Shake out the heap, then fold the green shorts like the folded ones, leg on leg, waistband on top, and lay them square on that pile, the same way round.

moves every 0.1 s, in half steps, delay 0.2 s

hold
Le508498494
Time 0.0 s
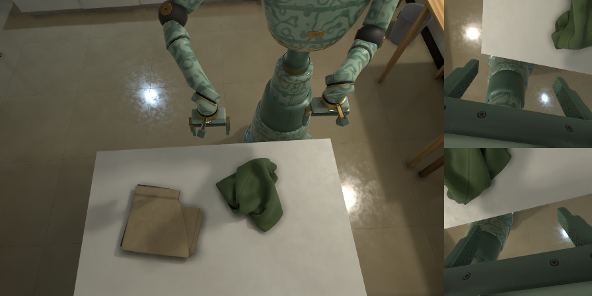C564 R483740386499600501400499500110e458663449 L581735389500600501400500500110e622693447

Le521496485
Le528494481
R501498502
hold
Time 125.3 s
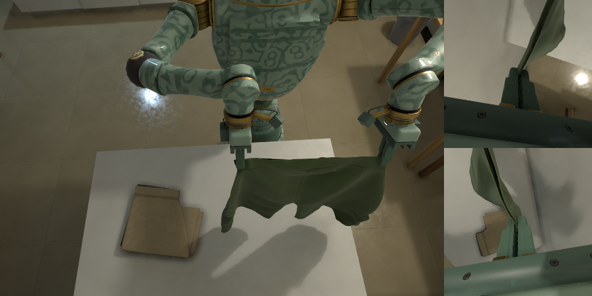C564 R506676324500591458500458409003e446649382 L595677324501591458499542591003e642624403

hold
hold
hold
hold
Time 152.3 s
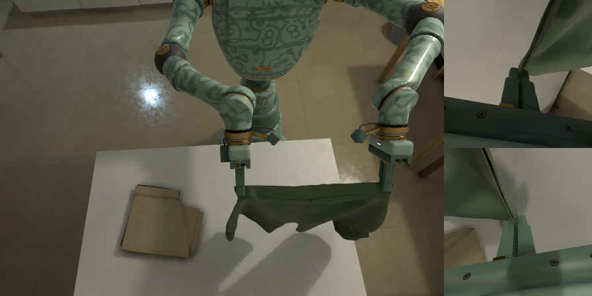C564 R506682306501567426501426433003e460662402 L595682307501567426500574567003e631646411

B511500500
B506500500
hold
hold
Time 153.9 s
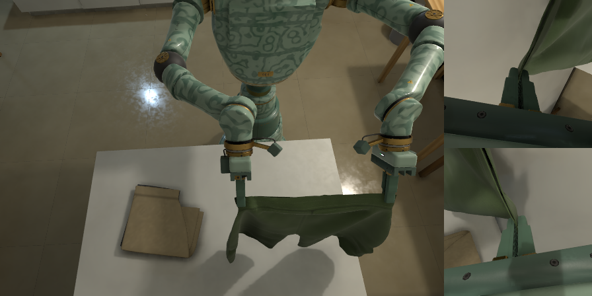C564 R506682301501567426501426433003e460662395 L595682301501567426500574567003e631646405

hold
hold
hold
hold
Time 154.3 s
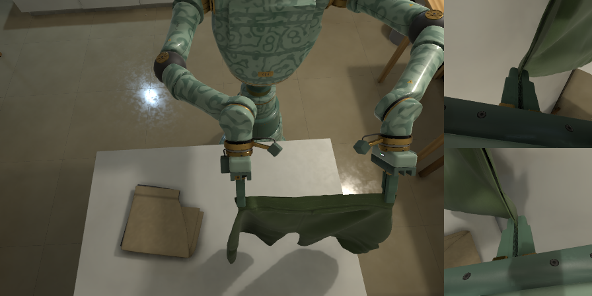C564 R506682301501567426501426433003e460662395 L595682301501567426500574567003e631646405

hold
hold
hold
hold
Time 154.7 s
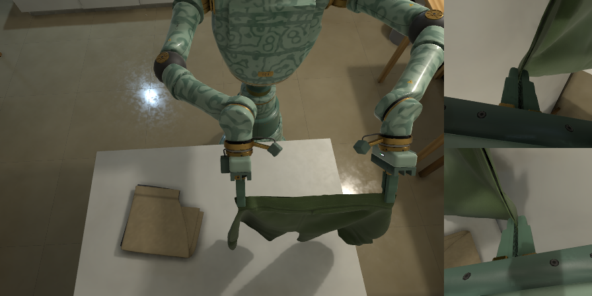C564 R506682301501567426501426433003e460662395 L595682301501567426500574567003e631646405

hold
hold
hold
hold
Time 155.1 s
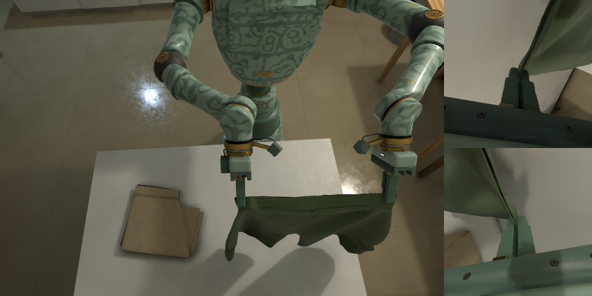C564 R506682301501567426501426433003e460662395 L595682301501567426500574567003e631646405

hold
hold
hold
hold
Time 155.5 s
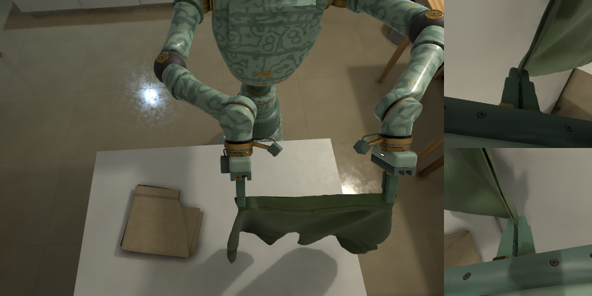C564 R506682301501567426501426433003e460662395 L595682301501567426500574567003e631646405

hold
hold
hold
hold
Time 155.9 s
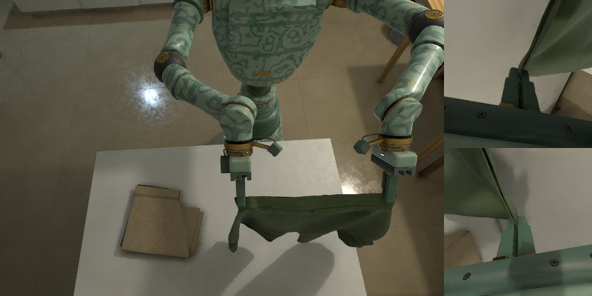C564 R506682301501567426501426433003e460662395 L595682301501567426500574567003e631646405

hold
hold
hold
hold
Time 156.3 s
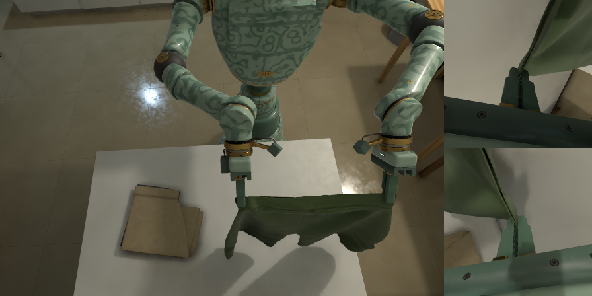C564 R506682301501567426501426433003e460662395 L595682301501567426500574567003e631646405

hold
hold
hold
hold
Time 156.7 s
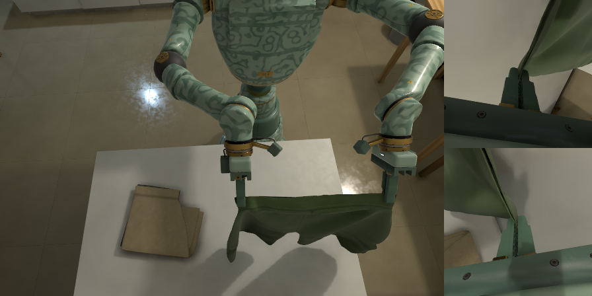C564 R506682301501567426501426433003e460662395 L595682301501567426500574567003e631646405

hold
hold
hold
hold
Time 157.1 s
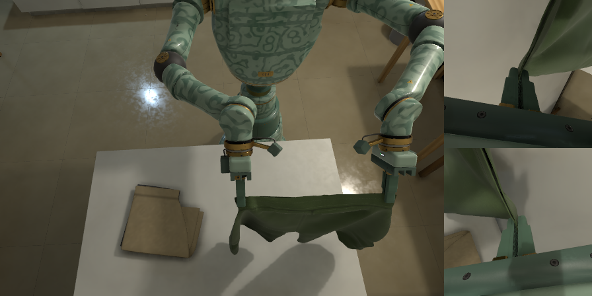C564 R506682301501567426501426433003e460662395 L595682301501567426500574567003e631646405

hold
hold
hold
hold
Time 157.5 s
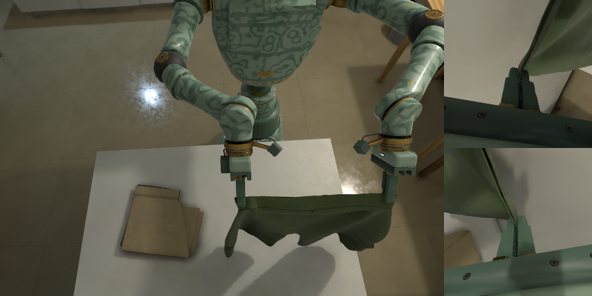C564 R506682301501567426501426433003e460662395 L595682301501567426500574567003e631646405

hold
hold
hold
hold
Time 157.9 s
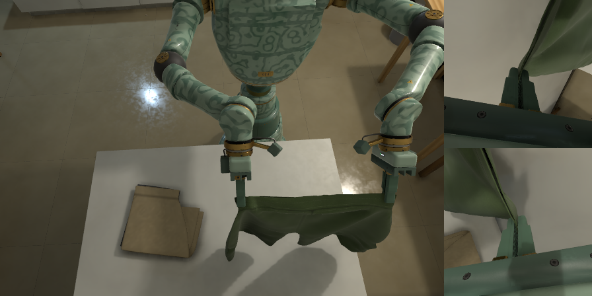C564 R506682301501567426501426433003e460662395 L595682301501567426500574567003e631646405

hold
hold
hold
hold
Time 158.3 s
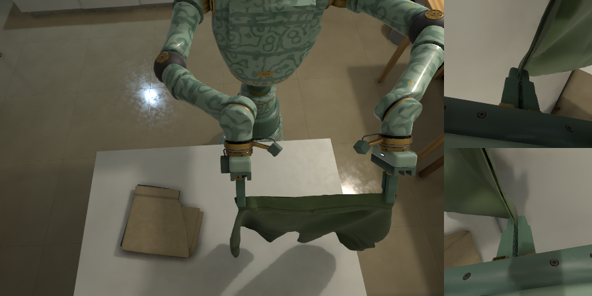C564 R506682301501567426501426433003e460662395 L595682301501567426500574567003e631646405

hold
hold
hold
hold
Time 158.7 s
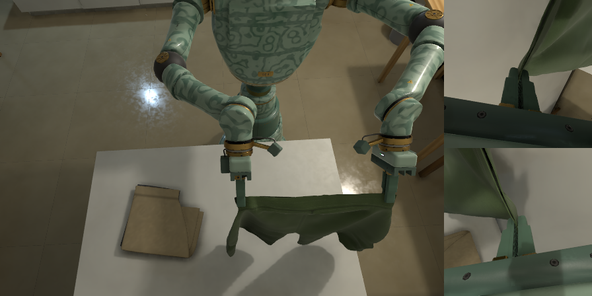C564 R506682301501567426501426433003e460662395 L595682301501567426500574567003e631646405

hold
hold
R500498490 L500498490497500499500
R500498478496500501500 L501498477494500499500
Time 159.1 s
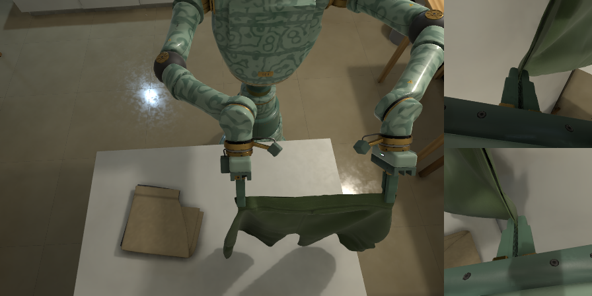C564 R506682301501567426501426433003e460662395 L595682301501567426500574567003e631646405

R500498461490500500500 L503500462491500501500
R501502448487500499500 L502502450488500501500
R501508448486500500500 L502506450484500501500
R500516458484500499500 L502516457483500500500
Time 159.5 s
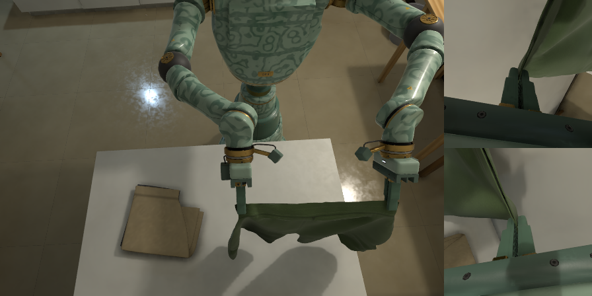C564 R506682296501565424501424435003e463662394 L595682297501565424500576565003e629647403

R500540478487500499500 L503538476487500499500
R499560496 L499560496
R499564513500500500500 L499564513500500500500
R501554526503500501500 L501554526503500501500
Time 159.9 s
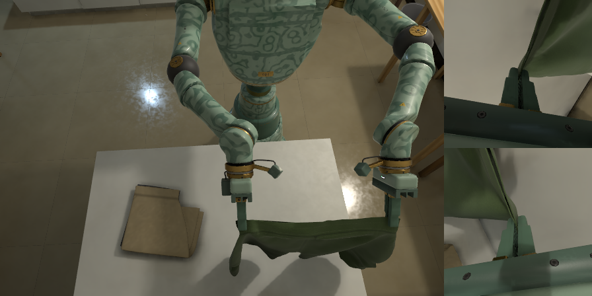C564 R506689287501558418501418442003e469665394 L596689288501558418500582558003e623653400

R500544549504500499500 L500544549504500502500e541502518
R500540566504500499500 L501540568506500501500
R498538574506500501500e443522515 L501538575504500499500
R498540572507500500500e449522518 L498540572504500499500
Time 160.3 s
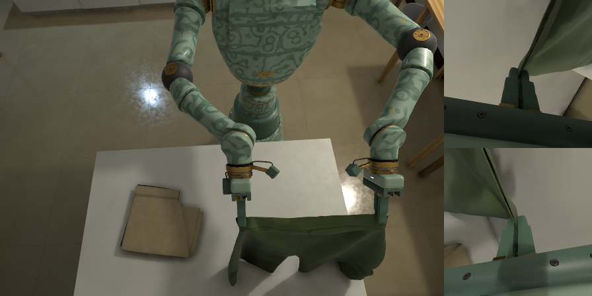C564 R506700294501559420500420441003e463673395 L595700294501559419499581559003e628657401

R500544566507500500500e459528518 L498544564507500500500
R498546560506500501500e465526517 L499546559507500500500
R498548557506500501500 L499550559506500501500
R498550557507500500500 L501548558506500501500
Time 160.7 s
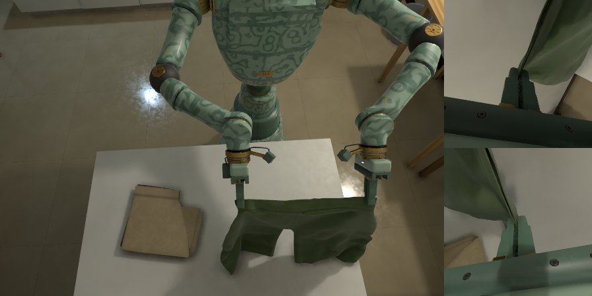C564 R506709308501563422501422437003e452678399 L595709309501562422499578562003e638658407

R500548556 L500548556504500499500
R499550554504500499500 L499550554504500499500
R499552554506500501500 L499552554504500499500
R499552554507500500500 L500550553507500500500
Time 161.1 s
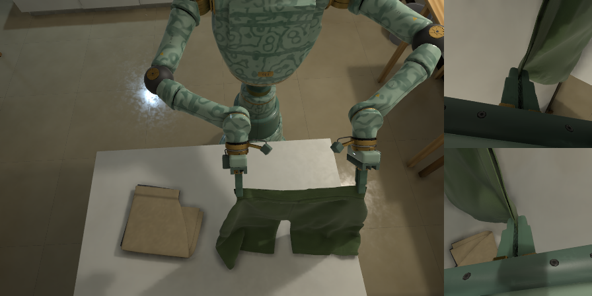C564 R506719320501565424501424435003e446684402 L595720320501565424499576565003e644662410

R502550555 L499550554507500500500
R502550555506500501500 L502550555506500501500e515516514
R500550556506500501500 L500552556504500499500
R499548554506500501500 L499548554504500499500
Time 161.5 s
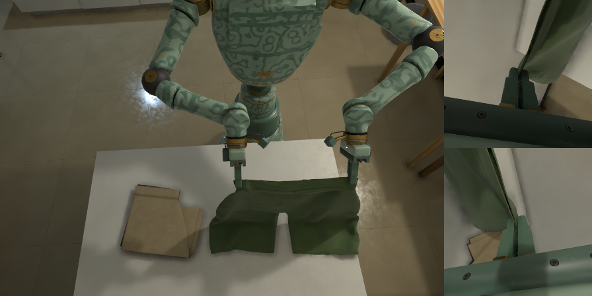C564 R506731331501568427501427432003e442690406 L595731332501568427499573568003e648667413

R499550554506500498500 L498550557507500500500
R499548554507500500500 L500550556
R498550557 L502550555504500499500
R500548556506500501500 L500550556506500501500
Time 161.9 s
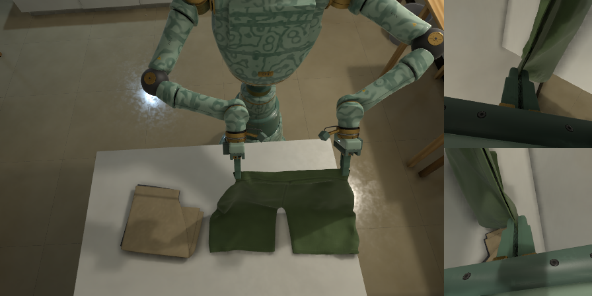C564 R505741342501571430500430429003e440695410 L595741343501571429499571571003e650671416

R500548556506500501500e493520517 L500548556507500500500
R500550556507500500500 L500550556507500500500
R500552556 L499550554507500500500e504520509
R499550554504500499500 L499550554e501522509
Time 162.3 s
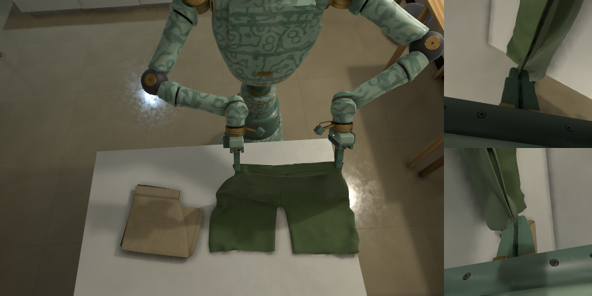C564 R505751354501574432501432426003e438700415 L595751354501574432499568574003e652677420

R499548554506500501500 L499550554504500499500
R500550556506500501500 L500550556506500501500
R502550555504500499500 L499550554506500501500
R500550553504500499500 L500550553504500499500
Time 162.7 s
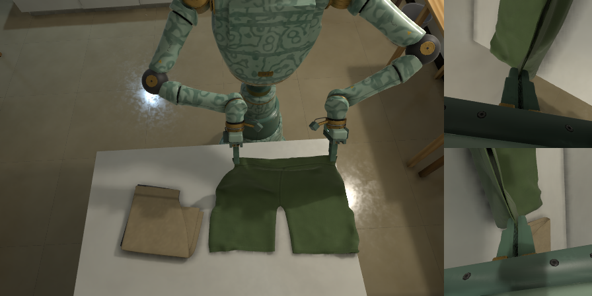C564 R505762365501576435501435424003e436705419 L595762366501576435499565576003e653682422

R498550553 L500552553504500499500
R499552552503500501500 L500552553
R499552552504500499500e502520520 L500552553503500501500
R500550553e504520519 L500552553504500499500
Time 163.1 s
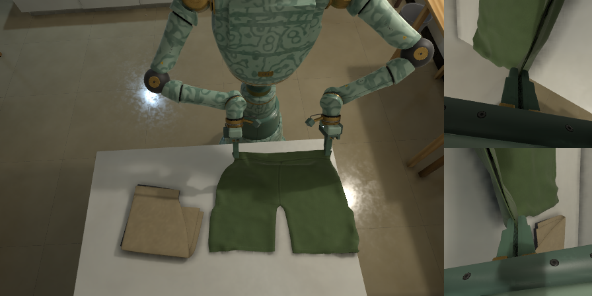C564 R505773376501578437501437422003e436711425 L595773377501578437499563578003e653689425

R500550553503500501500e504522524 L499552552
R500552553503500501500e507524524 L499552552504500499500
R499552552504500499500 L500550553
R498552553504500499500 L500550553503500501500e489530512
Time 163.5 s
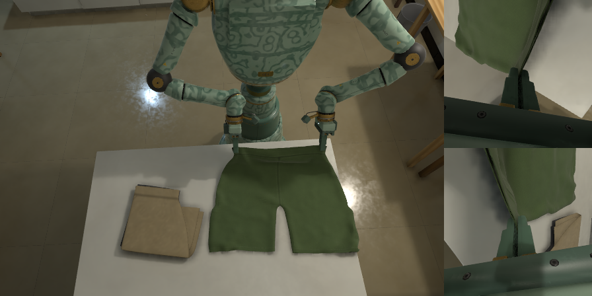C564 R505784387501579439501439421003e437716430 L594784388501579439499561579003e652696428

R500552553504500499500 L499552552503500501500e488528511
R499552552503500501500 L499552552504500499500
R499550552503500501500 L499552554
R499550552503500501500 L500550553503502501500
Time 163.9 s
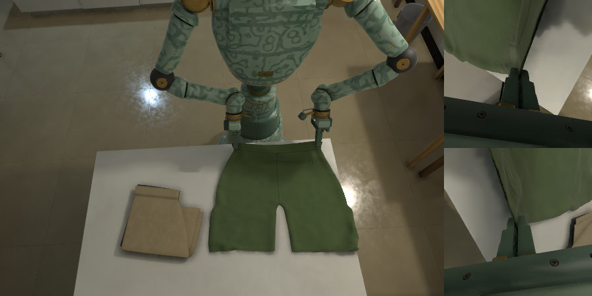C564 R505795398501581441501441419003e438720435 L594795399501581441499559581003e649702431

R500544546 L499542544
R501534536 L499534534503500501500
R500522524 L500524524
R499516516502500499500 L500516517
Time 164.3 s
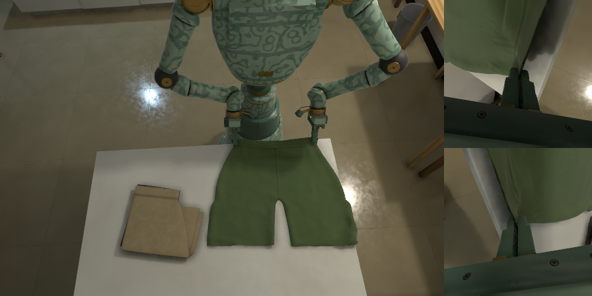C564 R505805408501581442501442419003e441725441 L594805408500581442499558581003e647709435

R498508508
hold
hold
L501500502
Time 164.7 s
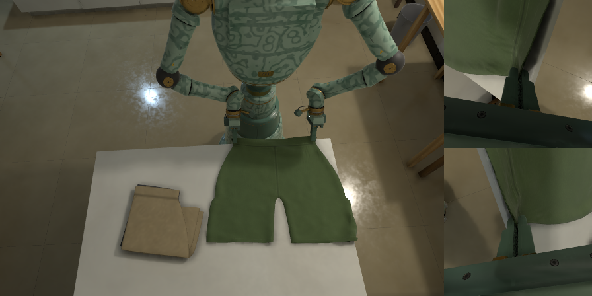C564 R505808411501582442501442418003e441726443 L594808411501582442499558582003e645712437

R500500500501500502523 L501500502500500500523
hold
R500500500500500500500
hold
hold
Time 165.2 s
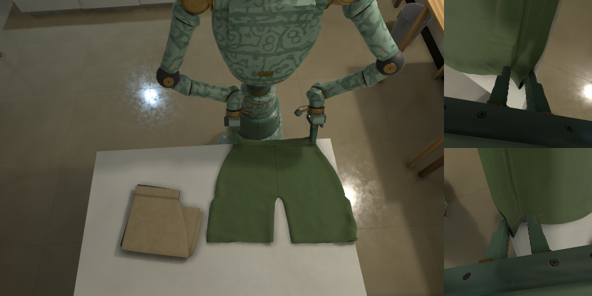C564 R505808411500582443501443418026e442727443 L594808411501582442499558582026e645712437

R499496503 L499496503
R500492507 L499494506
R500482517e492496503 L500484517
R499470527500500500504e486496507 L501470529500500500504
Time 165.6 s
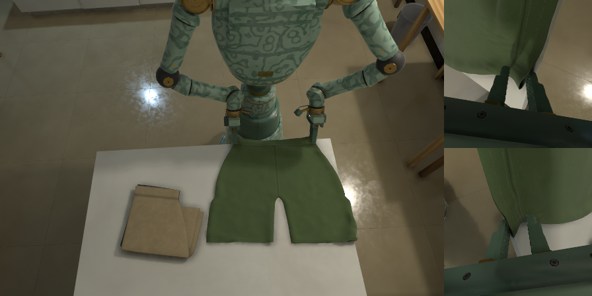C564 R505807411501582443501443418026e441727443 L594807412501582443499557582026e646712437

R498452533499496503500e479494512 L499450534502504499500e525480507
R498438528501492504500e476490512 L497438531505508497505e527472501
R489436505501486509500e472480495 L491436516509516492500
R480440478500482514504e471470479 L483442500512522489500
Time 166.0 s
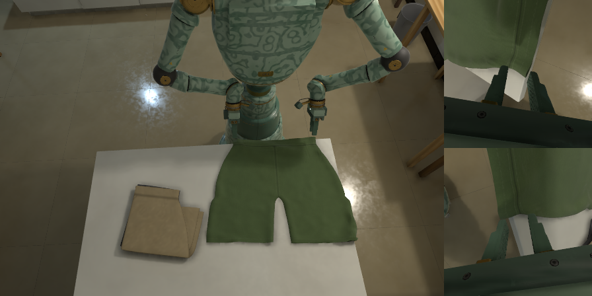C564 R504800417501582443503443418030e439726444 L594800417500582443501557582032e649710439

R469444456501478516500 L474446487514524488500
R462446441501478516500 L467448481516524489503
R455448431501478516500 L461450479516524489500
R452450424500478514503 L456450475514524488500
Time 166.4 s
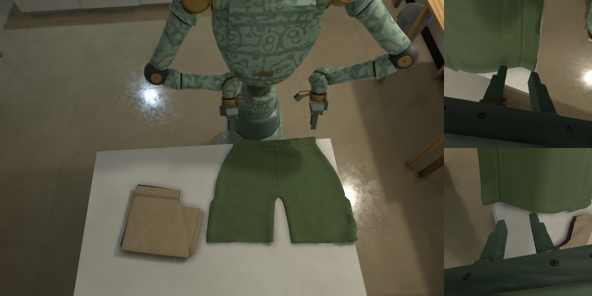C564 R501789413501583444517444419034e432720441 L591789418498587450515550585032e652702435

R450452418500476514500 L450452474514524488500
R452452414501476516500e467428462 L449454475516526489503e458470436
R458452415501478516500e477432463 L447454476516526489500
R466452416501478516503 L445454477515524487500
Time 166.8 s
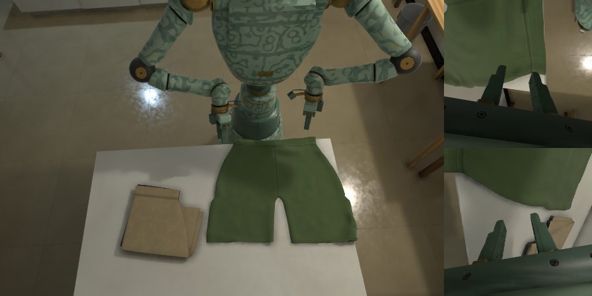C564 R490777395501583445539449423037e423706434 L581778412498592462537536586038e648697425

R477452421501478516500 L446454482514524488500
R487454429501476516500 L445454484513526491500
R495454433500474517500 L445456487512528492500
R500454434500474517500 L442456487510530493503
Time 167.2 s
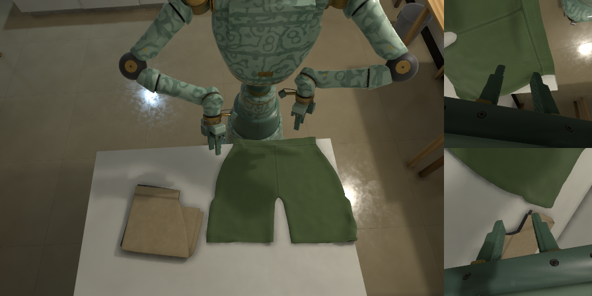C564 R484769380500584446554454429040e420694427 L571769408500596471553525581038e638690412

R500454434500474517500 L440456488509532496500
R502454436500472517503 L438456487509532496500
R500456437500472517500 L433456488508532497500
R500456437500472517500 L430456490508532497504
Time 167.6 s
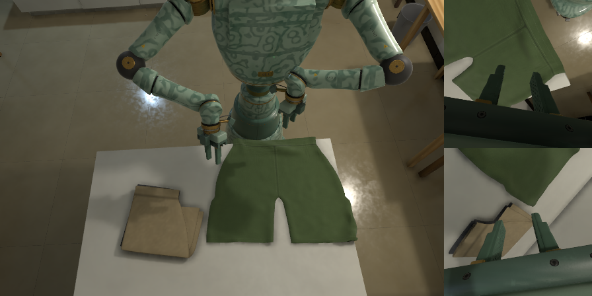C564 R483758364500584446574463443040e421686421 L557759405498598479572515567038e627683403

R502456436500472517500 L427456490508532497500
R502456436500472517500 L424458489509532496500
R500458437500472517500 L423458490509532496500
R500458437500474517500 L420458490507532495500
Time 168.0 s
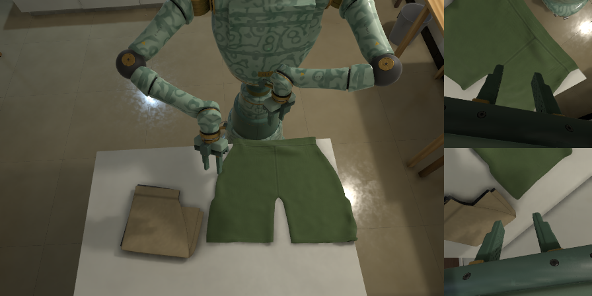C564 R484749350501585447588474459043e424679415 L542750402497599486586510549042e614676398

R500458437500474517500e528464471 L417460492507532495500
R500460437501472519500e529466472 L415460493508532497503
R500460437501472519500 L413460494508532497500
R501462438500472517500 L413462494508532497500
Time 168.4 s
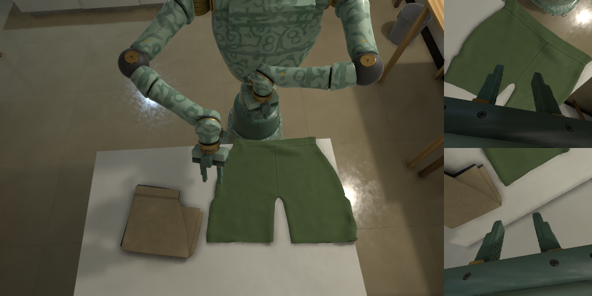C564 R484742338500585447595484475043e429672410 L527742400498600492595505531042e599671395

R502466447497476514500 L423468495508528497500
R502474460498482511500 L439476496505520497500
R501482473500488510500 L457482498502514499500
R501486480499492506500 L471488501501510502500
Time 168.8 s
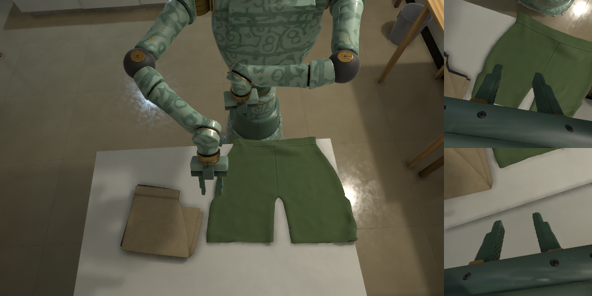C564 R484734325501585447600497496043e435668405 L508734398500600499600500507045e582668396

R500492490499496503500 L487494502
L497498502500502500500
hold
hold
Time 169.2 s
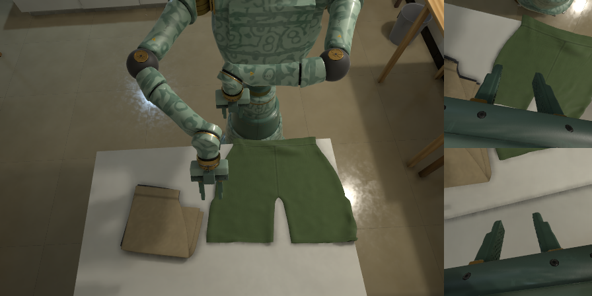C564 R484731321500585447600500501043e438667403 L503732398500600500600500501045e575668397

L500500500
hold
hold
R503500501
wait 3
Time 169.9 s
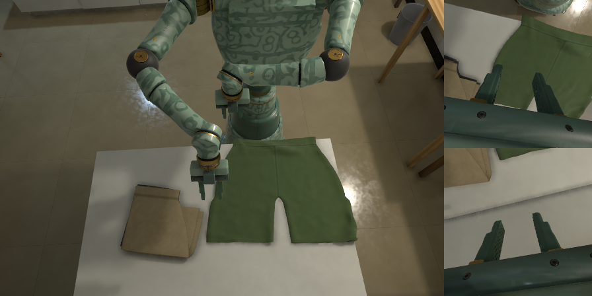C564 R484732321500585447600500501043e438667403 L503732398500600500600500501045e575668397

R498500501 L501502502
R498508501e498518501 L500510500e502512499
R500520500e496536501 L500520500e501524497
R500534500e494548499 L500530500e501534494
R500542500e494556499 L500540500e500540493
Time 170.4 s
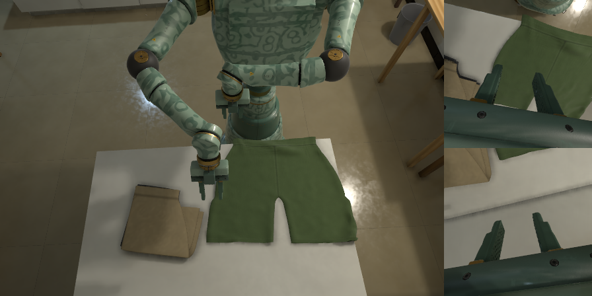C564 R484732321500585447600500501043e438668403 L503733398500600500600500501045e575669397

R500548500e494562499 L500548500e500546493
R501556502e496566498 L501556502e500552493
R501552502e495560496 L501552502e500550493
R500548500e495556496 L500548500e500548493
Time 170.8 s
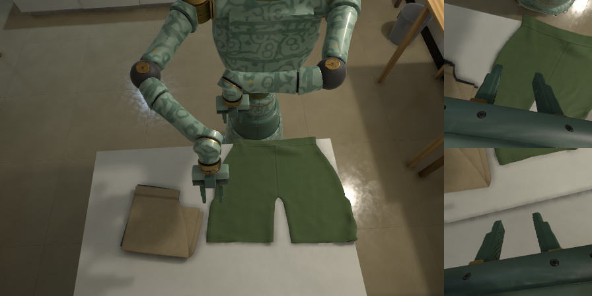C564 R484740321500585447600500501043e437680403 L503740398500600500600500501045e575677396

R500542500e495550496 L500540500e499542491
R501542502e495550496 L501540502e499542491
R500538500e494548495 L501538502e500540490
R498542501e494550495 L500542500e500542490
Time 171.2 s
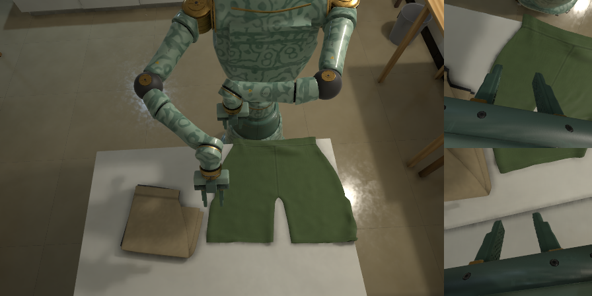C564 R484752321500585448600501501043e436692402 L503752398500600500600500501045e575688395

R500540500e494550495 L500542500e498540490
R501542502e494550495 L500542500e498542490
R501544502e494552495 L501544502e499544488
R501544502e494552495 L500544500e499544488
